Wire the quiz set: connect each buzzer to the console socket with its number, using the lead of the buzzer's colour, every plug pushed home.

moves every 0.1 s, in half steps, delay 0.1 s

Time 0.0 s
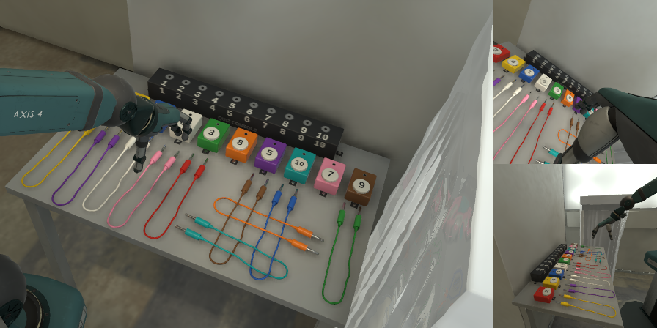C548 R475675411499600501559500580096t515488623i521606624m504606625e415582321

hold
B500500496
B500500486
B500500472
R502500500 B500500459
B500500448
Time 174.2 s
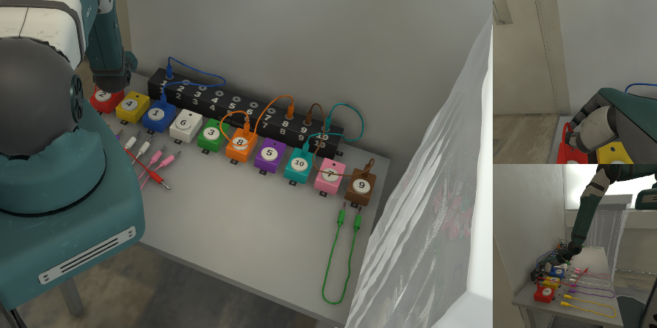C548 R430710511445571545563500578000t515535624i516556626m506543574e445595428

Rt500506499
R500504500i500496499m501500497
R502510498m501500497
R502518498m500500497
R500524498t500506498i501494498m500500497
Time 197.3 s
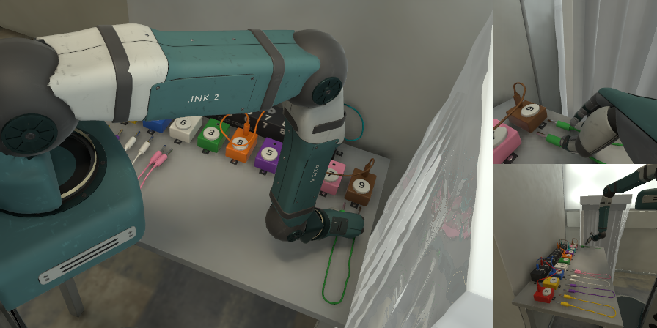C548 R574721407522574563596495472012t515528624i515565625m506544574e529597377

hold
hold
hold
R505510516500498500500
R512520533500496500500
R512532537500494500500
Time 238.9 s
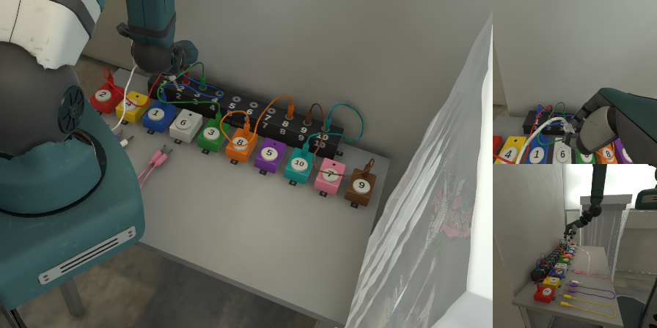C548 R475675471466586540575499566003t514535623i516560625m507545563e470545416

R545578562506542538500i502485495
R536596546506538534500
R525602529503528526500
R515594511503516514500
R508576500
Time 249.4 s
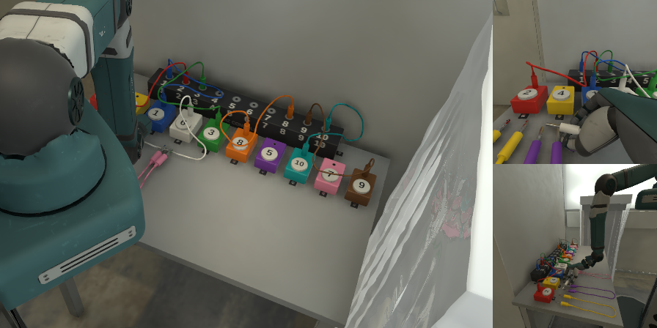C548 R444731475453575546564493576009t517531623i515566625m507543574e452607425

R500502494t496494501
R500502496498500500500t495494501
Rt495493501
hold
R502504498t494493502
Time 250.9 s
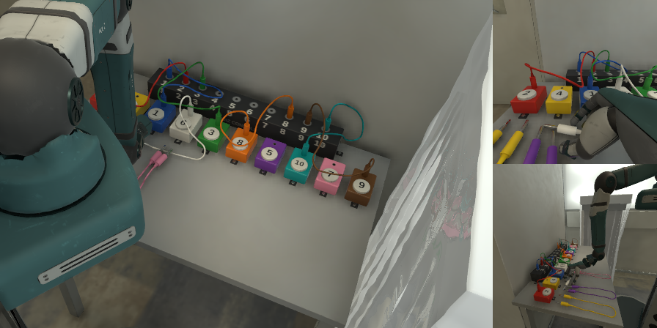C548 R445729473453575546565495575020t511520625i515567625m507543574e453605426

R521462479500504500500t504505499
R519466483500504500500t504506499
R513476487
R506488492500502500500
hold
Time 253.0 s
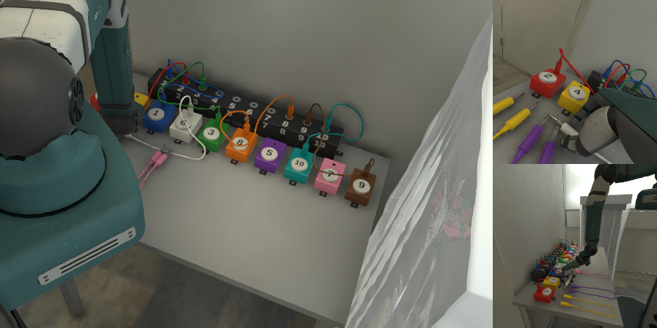C548 R443730476472594517537495593010t515529624i515565626m506543574e451596428

R498504502495482484500
R496502504493470474500
R496502504494462468500t498502500
R496502502494460466500
R496502500496458466500
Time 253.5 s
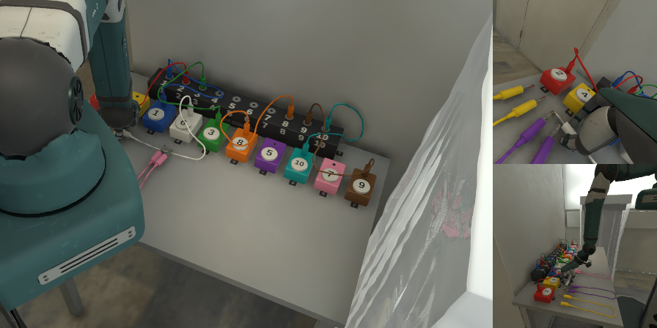C548 R442730476485599508517494598008t517531625i515563626m506543574e449594428

R494502498500458468500t497500500
R494502498504458468500i500499499
R494502498506458468500
R496504496508460468500t497498500
R496504494510460467500
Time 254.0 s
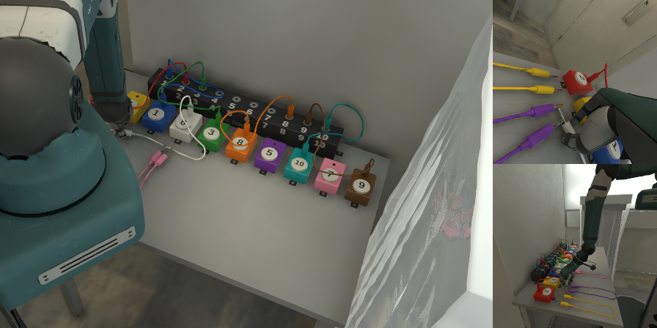C548 R442730476513599509476494597006t515533624i515563625m506544574e447593428

R496504494512462469500i500499500
R496504494515466471500t499498500
R496504494517468473500t500498500
R496504494519470473500
R498504494521474475500t501499501
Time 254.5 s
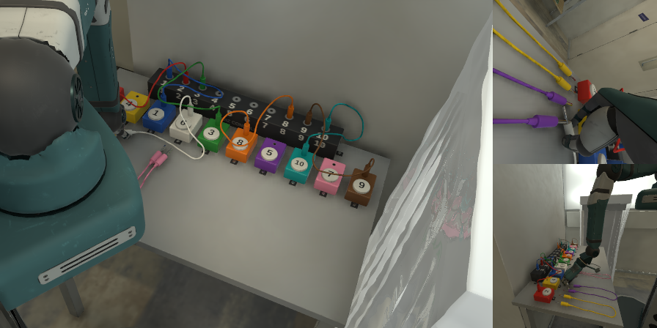C548 R442730476534589529444495583007t513531624i515563625m506544574e444596427

R498504494523476475500
R498506494523478475500t502500501
R498508494521482479500
Rt502500500
R500504500504498498500
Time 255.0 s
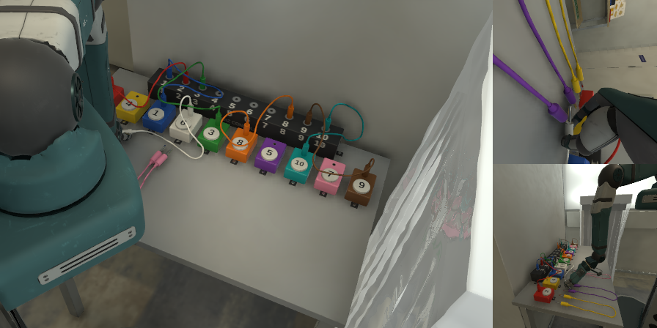C548 R442731475544572553426495567008t514530625i515563625m506544574e442603426

hold
Rt503500500
Rt503499500i500501500
hold
hold
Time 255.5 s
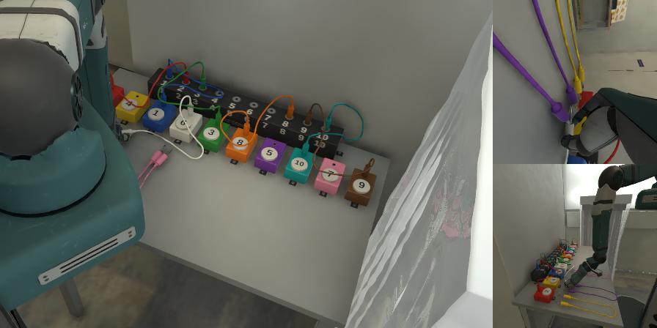C548 R442731475545570555425495566008t514530625i515563625m506544574e442604426

Rt504498500
hold
R498504500
hold
Rt504499500
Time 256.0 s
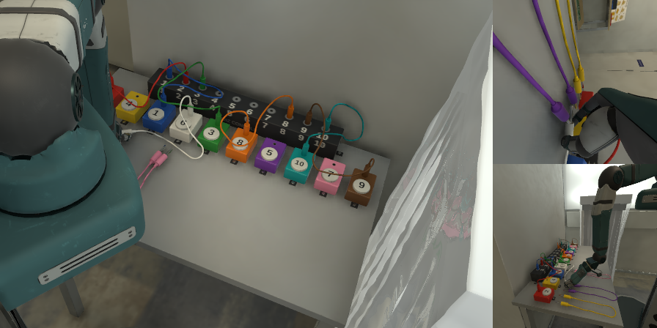C548 R442731475545570555425495566010t514529624i515564625m506544574e442604426

hold
Rt504501500i500499500
R500500500491508510500t502503500i500496499
R502496504479518523500t502509498i501491497m500500497
R502494506474528531500t503513497i502486496
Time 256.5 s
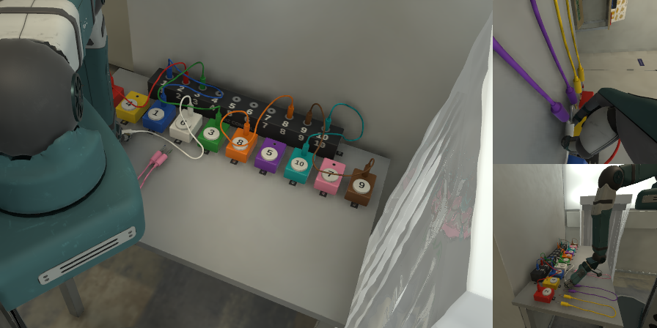C548 R442731475544573553427495568009t514530624i515563625m506544574e442603426

R504494506474532533500i502490497m500500497
R504496506476536535500t502506499i500496499m500500497
R504496506478540535500t502501500i500501500m500500497
R506498506480544537500t502500500m500500497
R506498506484546539500m500500497
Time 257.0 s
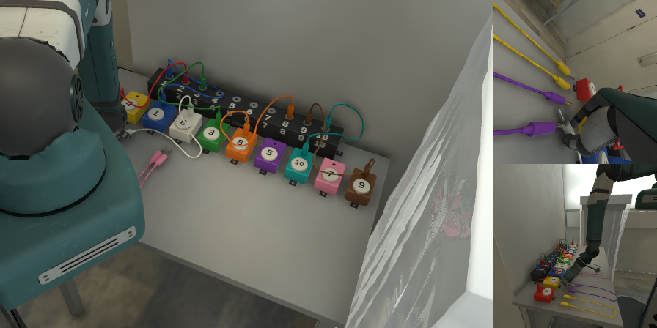C548 R442730476529593522453494588004t513533623i516559624m507544570e445595428

R508500504488550541500t502501500i500498500
R508500502492552540500
R508500500498552542500m500500501
R510500499502554542500
R510502498506552542500
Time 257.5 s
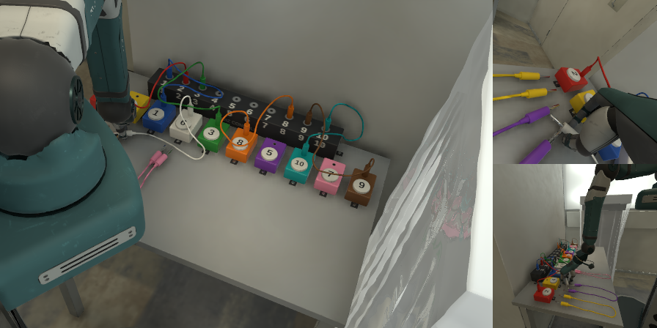C548 R443730476498600506500494600004t514533624i516560625m507544567e449593428

R510502498510548540500i500499500
R508502496512546539500t501500500m500500501
R508504494516542539500t500499500m500500502
R508506494520538537500i500499500m500500503
R508506494522534535500
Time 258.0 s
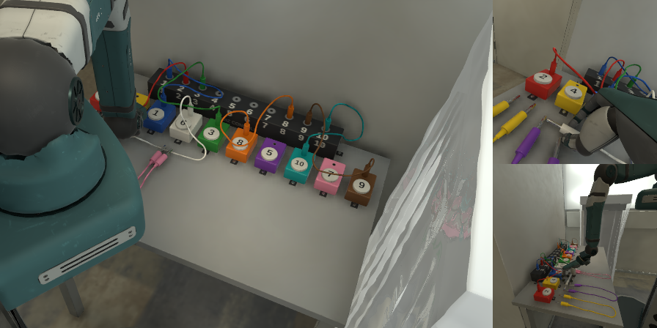C548 R444730476466591523545495589004t515533624i516560625m507544569e452598427

R506508494526530533500t500499501
R506510494528526531500i500500499m500500501
R504508496519516523500m500500501
R502506498508506510500
Rm499500501
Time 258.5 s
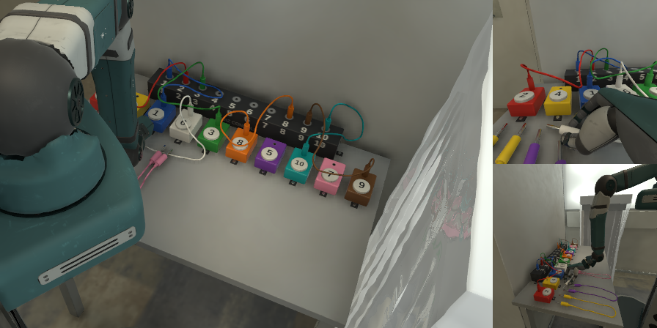C548 R445731475451572550568495574004t517533624i516561625m507544572e453609425

Rt498499500i500499501
Rt498500500
Rt498505499i501494499m500500499
Rt500510497i502488496m500500497
Rt500515495i502485494
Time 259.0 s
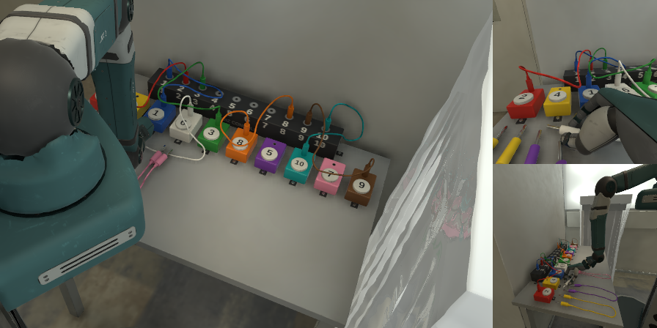C548 R445731475451570551568495573004t517533624i516560625m506544572e453609425

Ri502487495m500500497
Rt500515495i502486495m500500497
Rm500500497
Rm500500497
Rm500500497
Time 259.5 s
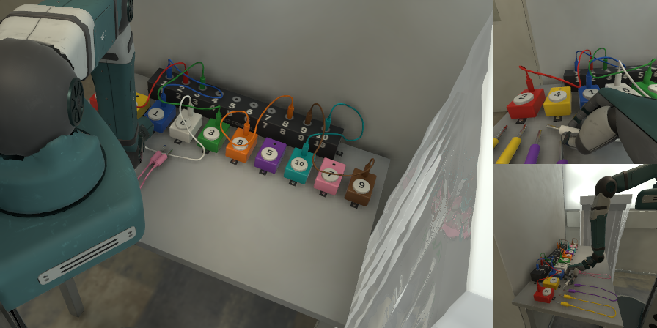C548 R444731475451570551568495573002t517534624i516558625m506544567e453609425

hold
R506490500498496494500m500500497
R512472499495492484500
R514460501491484470500t500512496i502490496m500501498
R514464501486474459500t500507498i501495498
R512470501482468453500t500506499i501495499
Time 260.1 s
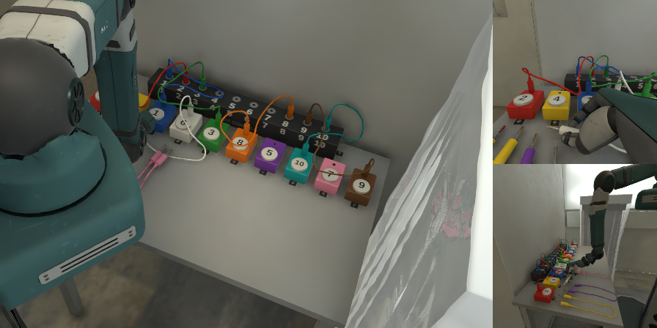C548 R447726475456578545563490577002t516534624i516558625m506544563e454602427

R512472501482464453500
R512472501482462453500
R514470499482462455500t500506498
R518452501486466461500
R520430503494472468500i501493498
